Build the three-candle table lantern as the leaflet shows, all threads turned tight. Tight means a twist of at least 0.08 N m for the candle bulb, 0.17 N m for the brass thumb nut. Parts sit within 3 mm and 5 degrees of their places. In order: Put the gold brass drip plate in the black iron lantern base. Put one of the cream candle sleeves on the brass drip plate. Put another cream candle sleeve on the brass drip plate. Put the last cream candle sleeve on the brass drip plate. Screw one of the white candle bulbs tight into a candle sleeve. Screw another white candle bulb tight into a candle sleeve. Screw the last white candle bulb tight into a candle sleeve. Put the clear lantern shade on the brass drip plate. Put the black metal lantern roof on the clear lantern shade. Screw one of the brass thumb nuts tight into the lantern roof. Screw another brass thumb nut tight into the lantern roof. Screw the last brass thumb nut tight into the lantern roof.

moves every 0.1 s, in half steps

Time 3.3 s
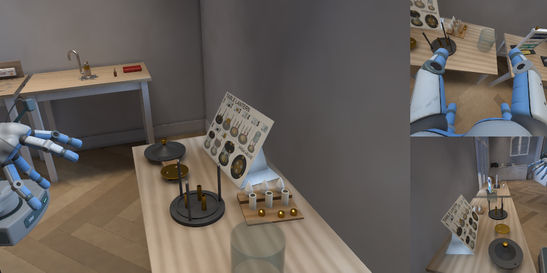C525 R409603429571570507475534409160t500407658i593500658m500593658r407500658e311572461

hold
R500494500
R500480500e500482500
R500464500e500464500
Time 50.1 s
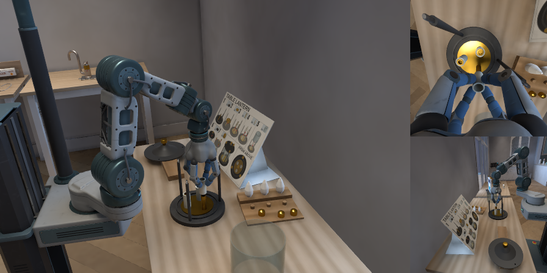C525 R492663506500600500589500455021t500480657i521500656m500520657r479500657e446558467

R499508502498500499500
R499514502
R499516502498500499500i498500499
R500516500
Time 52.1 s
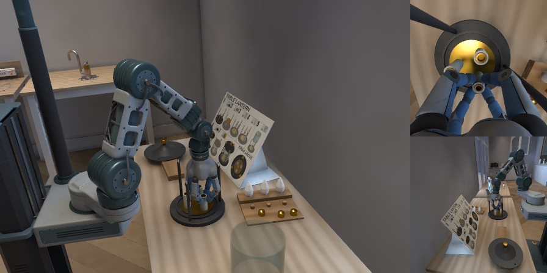C525 R492681506501600498589499455022t500479657i521500656m500521657r479500657e455563475

Rt500494500i506500500m500505500r494500500
Rt500492500i508500500m500508500r492500500
Ri505500501r494500501
Rt500497500i503500501
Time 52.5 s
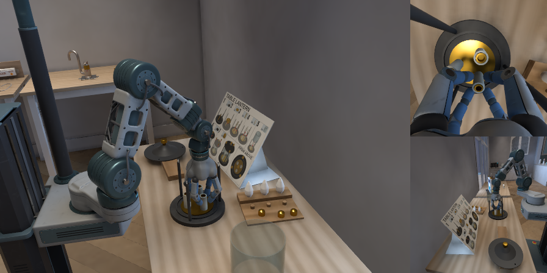C525 R492681506501600498589499455037t500471657i528500657m500527657r472500657e455563475

R500498500
R500484500
R500466500i501500500
R500438500
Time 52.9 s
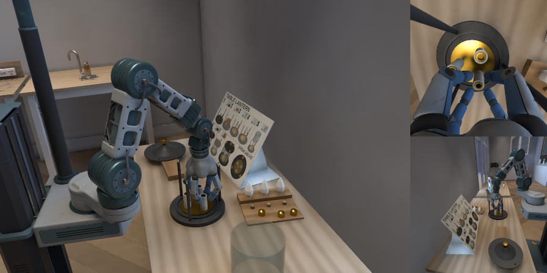C525 R492677506501600498589499455040t500471657i529500657m500529657r471500657e453561473

R500416500500498500500
R504400501500494500500
R507396503500486500500
R520402508497460501500
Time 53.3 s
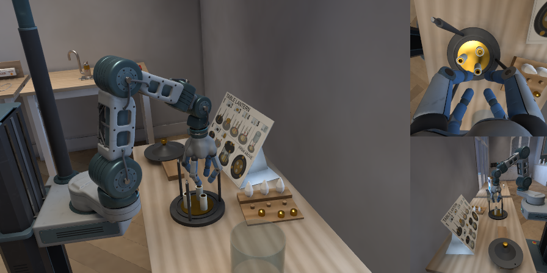C525 R493657507501600499592498460040t500471657i530500657m500529657r471500657e444558466

R534416513497432501500
R547446518499410502500
R551472518499400502500
R553488518497396501500
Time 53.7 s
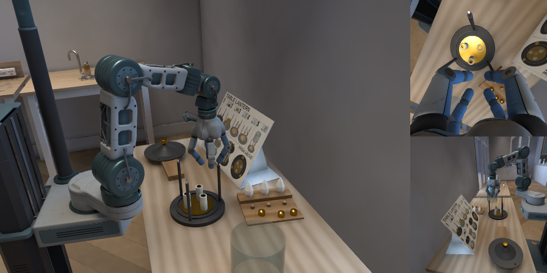C525 R501645510501600499598499518040t500471657i530500657m500529657r471500657e447558467

R552492520497398501500
R552494520499398502500
R551494518500398500500
R551492518500396500500
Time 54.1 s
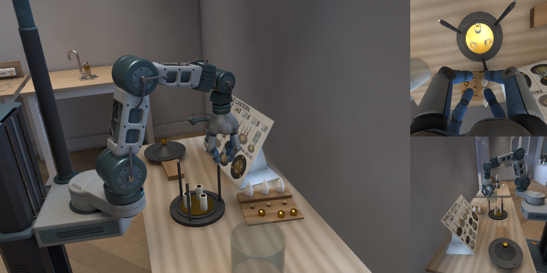C525 R512643514500600499559500581040t500471657i530500657m500529657r471500657e455560474

R550492520500396500500
R550494520500396500500e541522522
R550498520500398500500
R549508517500398500500
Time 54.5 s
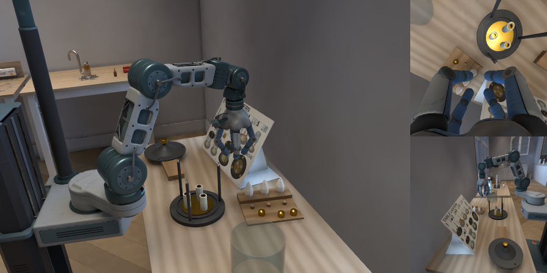C525 R523642518500600500488500599040t500471657i530500657m500529657r471500657e464564479

R550524520501398498500
R545556517501408498500
R536582512501424498500
R525594508500450500500
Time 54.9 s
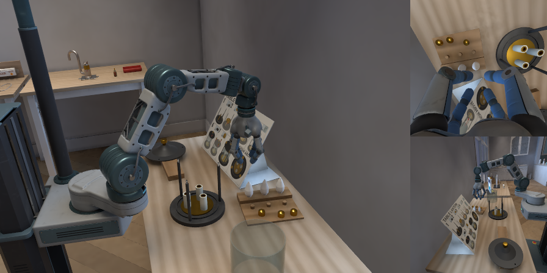C525 R533652521500600500429500570040t500471657i530500657m500529657r471500657e473570484

R513590505500472500500
R506568502
R500542500501498498500
R498520499501500498500
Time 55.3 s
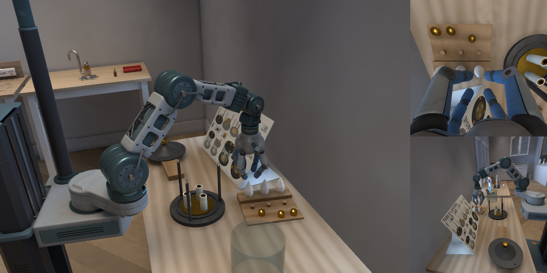C525 R534667522499600500421500561040t500471657i530500657m500529657r471500657e478575487

hold
R500500500
hold
R500502500t500499500m500501500r499500500
R499512497
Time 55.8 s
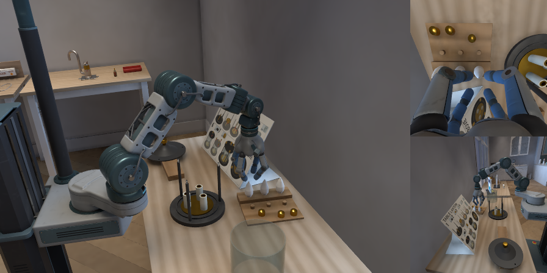C525 R534668522500600500420500561040t500471657i530500657m500529657r471500658e478575487

R499526497
R499536497e506518500
R498540499
R498540499
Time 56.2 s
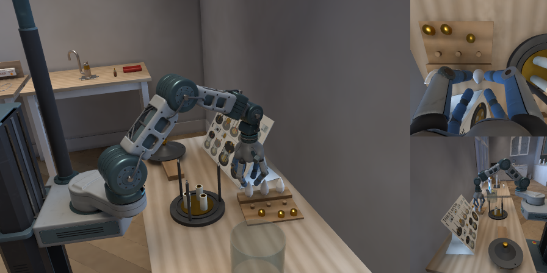C525 R534675521500600500421500561041t500470657i530500657m500530657r470500658e479578487

R500540500
R500536500
R500528500
R500516500
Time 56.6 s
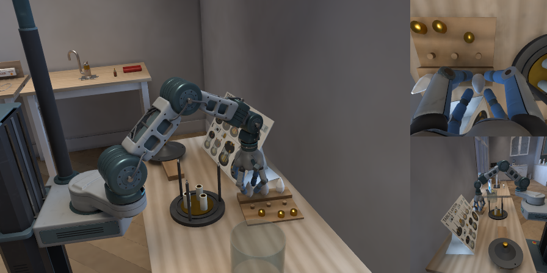C525 R534682521500600500421500561041t500470657i530500657m500530657r470500658e481581489

R500506500
hold
hold
Rt500505500i496500500m500496500r505500500
hold
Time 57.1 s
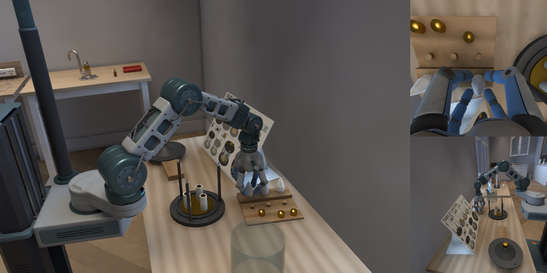C525 R534683521500600500421500561040t500471657i529500657m500530657r471500658e482581489

Ri496500500r505500500
Rt500505500i495500500m500496500r505500500
Rt500505500m500496500r505500500
Rt500505500i495500500m500496500r505500500
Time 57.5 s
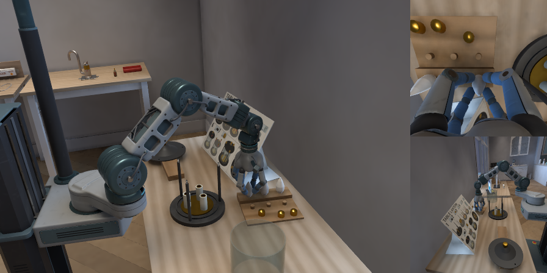C525 R534683521500600500421500561029t500477657i524500657m500525657r477500658e482581489

Rt500501500i498500500m500496500r501500500
Rt500502499i497500499m500498499r504500498
Rt500505498i493500497m500493497r508500496
Rt500508496i488500494m500489495r513500494
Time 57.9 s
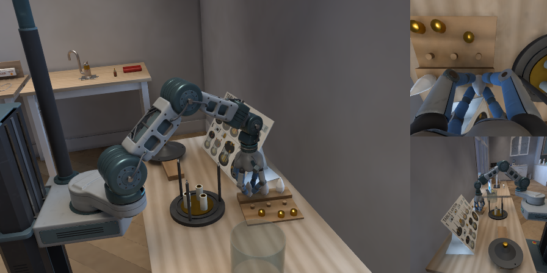C525 R534683521500600500421500561026t500478657i523500658m500523657r478500657e482581489

R500492500t500508496i488500494m500489495r513500494
R500476500
R500452500m500489495
R500426500
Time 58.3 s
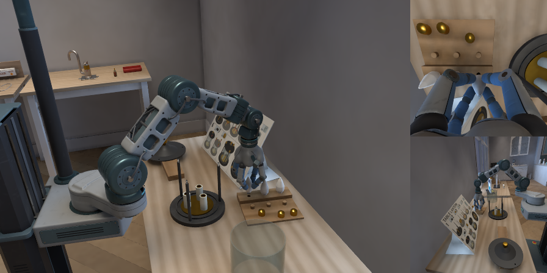C525 R534676521500600500421500561025t500479657i522500657m500523657r478500657e480579488

R497406501500498500500
R494396500
R483394495499494502500
R471396493499488502500
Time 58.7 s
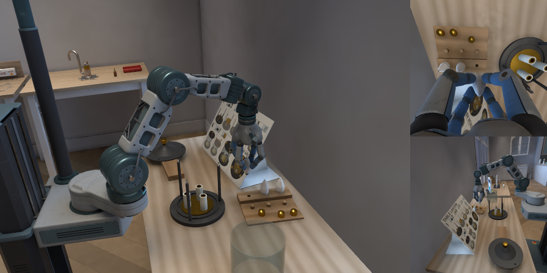C525 R532654521500600500419500558025t500479657i522500657m500523657r478500657e474571484

R452404490500480500500
R434416487500472500500
R419432483499466502500
R407452481499460502500
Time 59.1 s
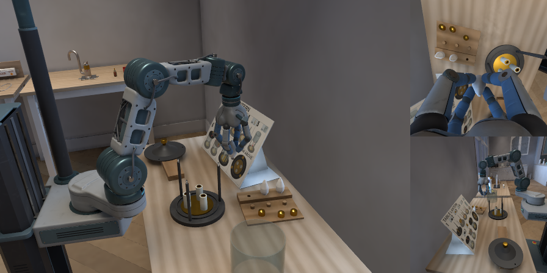C525 R517638518501600500408500539025t500479657i522500657m500523657r478500657e461563477

R396472481499456502500
R392486479499454502500
R392502479499454502500
R394518480499456502500
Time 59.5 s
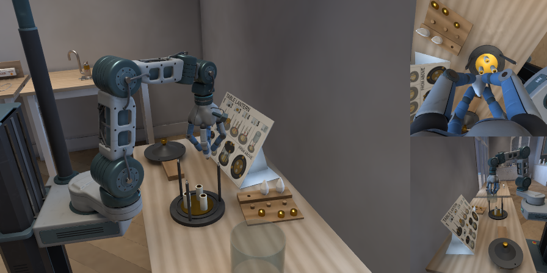C525 R495636514501600500400501508025t500479657i522500657m500523657r479500657e444558466

R402540481499460502500
R417564483499464502500
R439582487499474502500
R460586493501484503500
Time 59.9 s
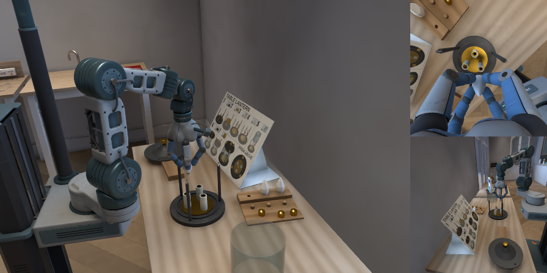C525 R479650511501600500401501485025t500479657i522500657m500523657r479500657e436557459

R480576496501492503500
R493554497
R498530499500498500500
hold
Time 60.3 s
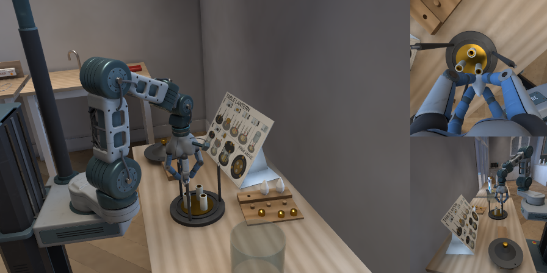C525 R477660511500600500402500482025t500479657i522500657m500523657r479500657e438557462

R500502500
hold
hold
R500506500500490500500
R500512500500474500500
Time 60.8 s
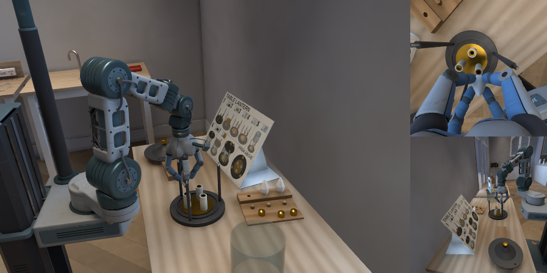C525 R477661510500600500403500477025t500479657i522500657m500523657r479500657e439557462

R500520500500458500500
R502524501500450500500
R502522501500456500500
R500516500500470500500
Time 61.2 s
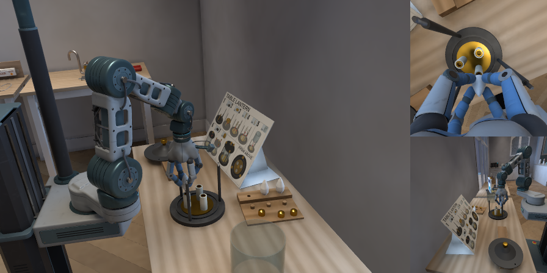C525 R477665511500600500415499447025t500479657i522500657m500523657r479500657e441558465

R500514500
R500512500
R500512500501500498500
R500510500e497506503
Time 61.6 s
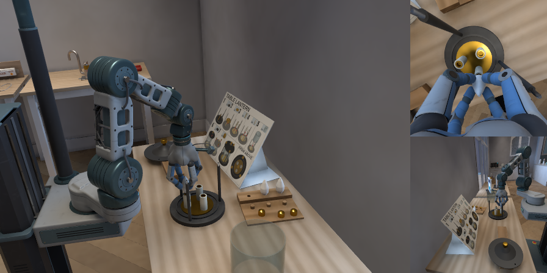C525 R477668511500600500417500444025t500479657i522500657m500523657r479500657e442558466

R500506500500500500500
hold
hold
hold
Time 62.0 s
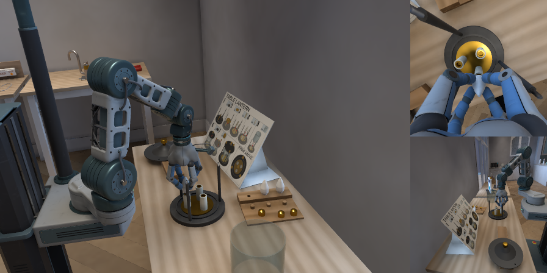C525 R477668511500600500417500444025t500479657i522500657m500523657r479500657e441559466

R501504498500548500500
R501504498500598500500
R501504498500620500500
R501504498500620500500
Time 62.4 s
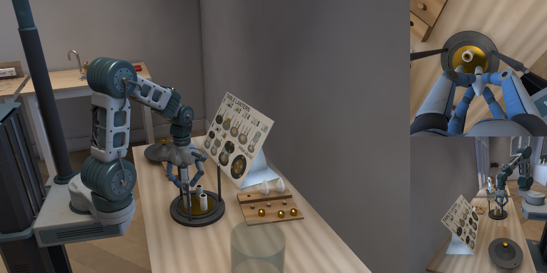C525 R477668510500600500400500507025t500479657i522500657m500523657r479500657e441559466

R501504498500620500500
R499504497500622500500
R499504497500622500500
R498504499499622502500e495508502
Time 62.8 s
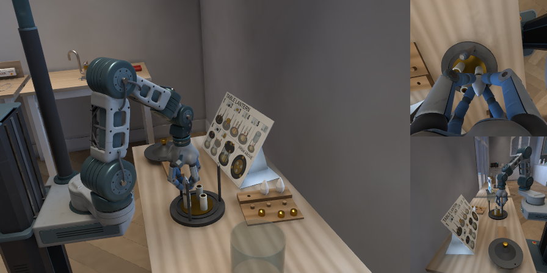C525 R477668510500600500441500581025t500479657i522500657m500523657r479500657e441559466

R498504499499622502500
R498504499500620500500
R498504499500620500500
R498504499500620500500
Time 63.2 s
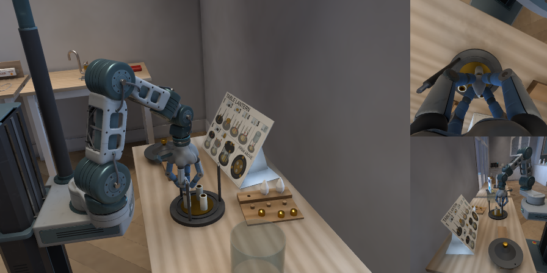C525 R477668510501600500525500597025t500479657i522500657m500523657r479500657e440560466

R498504499500622500500
R497504501502622501500
R499504502502620501500
R499504502499620502500t500506498m500488495
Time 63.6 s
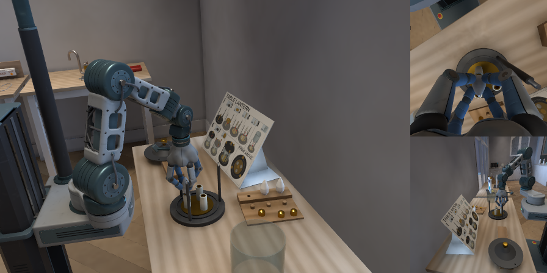C525 R477668510501600500590499543025t500479657i522500657m500523657r479500657e440560466

R499504502499620502500e494508504
R499504502500622500500
R499504502503622499500
R499504502502620501500
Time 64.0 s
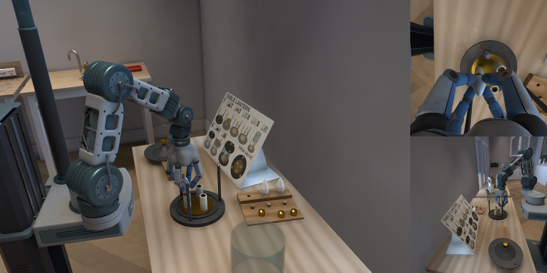C525 R477669510500600500591500458025t500479657i522500657m500523657r479500657e439561467

R500504500500620500500
R502504501500620500500
R502504501500622500500
R502504501500622500500e493510502
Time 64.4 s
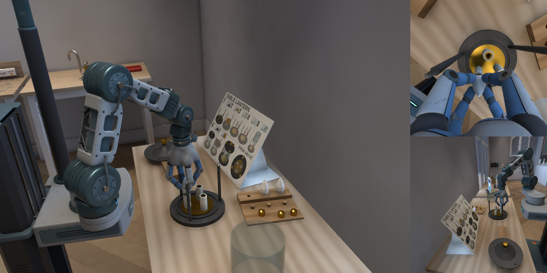C525 R477669511500600500526500404025t500479657i522500657m500523657r479500657e438561467

R502504501500620500500
R500504500500612500500
R500504500500574500500
R500504500
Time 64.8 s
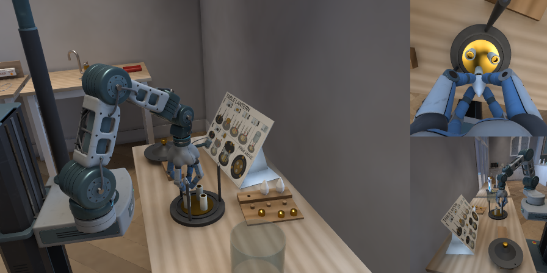C525 R477669511500600500463500407025t500479657i522500657m500523657r479500657e437563467

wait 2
Rt500503499i494500498m500494498r506500498
Rt500499500i501500500m500499500r501500500
Rt500498500i502500500m500502500r498500500
Rt500497500i503500500m500503500r497500500
hold
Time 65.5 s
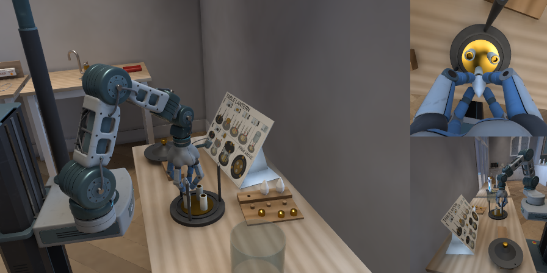C525 R477669511500600500463500407030t500476657i525500657m500525657r476500657e437563467

hold
R500500500500476500500t500499500m500499500r498500500
R500500500500432500500t500498500m500500501
R501500498500400500500
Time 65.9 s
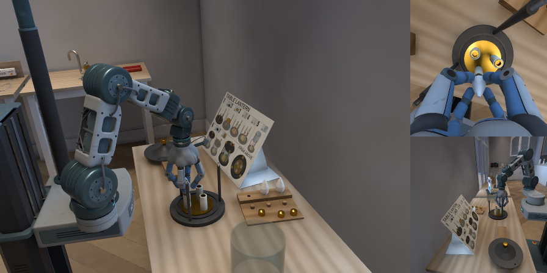C525 R477669511500600500494500400032t500474657i526500657m500525657r474500657e438563467

R501498498500390500500m500501500
R500498500500388500500i501500500
R500498500500388500500
R499500502500386500500e498500499
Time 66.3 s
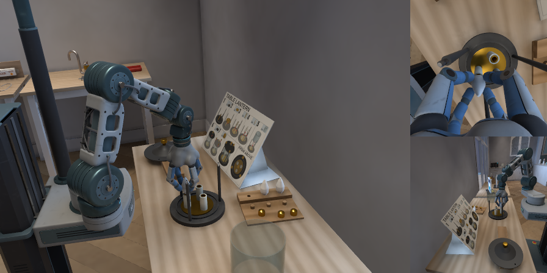C525 R477669510500600500569500428034t500474657i526500657m500526657r474500657e439561466

R500500500500388500500
R498498499500388500500
R500498500500388500500
R500500500500388500500
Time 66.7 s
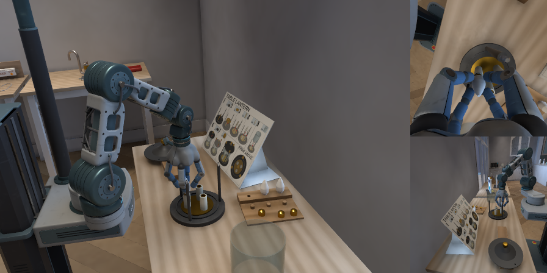C525 R477669510500600500600500501034t500474657i527500657m500526657r474500657e439561466

R500500500500388500500
R500500500498388499500
R499500502500386500500
R500498500500386500500
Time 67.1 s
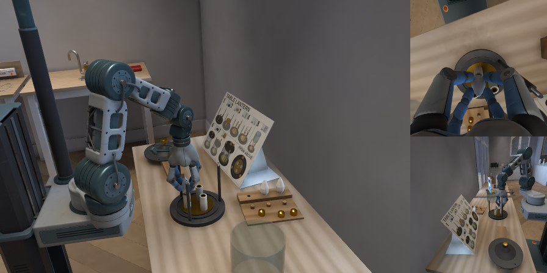C525 R477669510500600501567500574034t500474657i526500657m500526657r474500657e440560466

R500498500500388500500
R500500500498388499500
R500500500498388499500
R500498500500388500500
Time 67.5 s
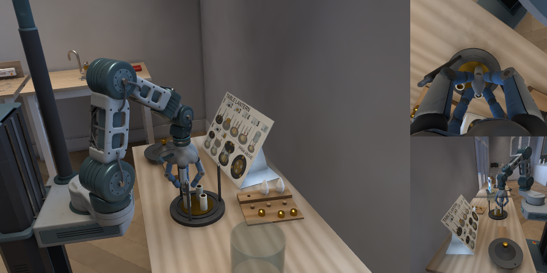C525 R477668510500600500491500600033t500474657i527500657m500526657r474500657e441559466

R500498500500388500500
R501500498500388500500
R499500502500386500500
R500500500500386500500
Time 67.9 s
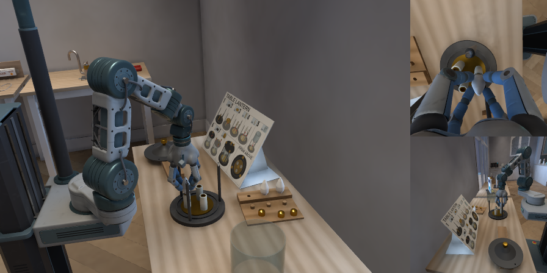C525 R477668510499600500420499561034t500474657i527500657m500526657r474500657e441559466

R500500500500388500500
R500498500501412498500
R500498500501456498500
hold
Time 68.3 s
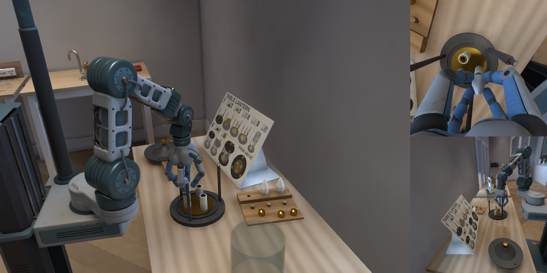C525 R477668510500600501401500514034t500474657i527500657m500526657r474500657e441558466

hold
hold
Rt500504500i496500500m500496500r505500500
hold
Rt500504500m500496500r505500500
